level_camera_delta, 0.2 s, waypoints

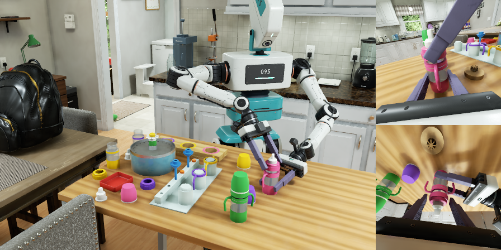R 318 595 1233, 40 74 -54, 80 0 60, 72. L 315 681 1226, -72 27 -64, -66 0 75, 56. Base. Camera 715, 0 33 94, 100 0 0

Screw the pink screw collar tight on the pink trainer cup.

R501499497517519510500 L500500500500500500492 B500500500
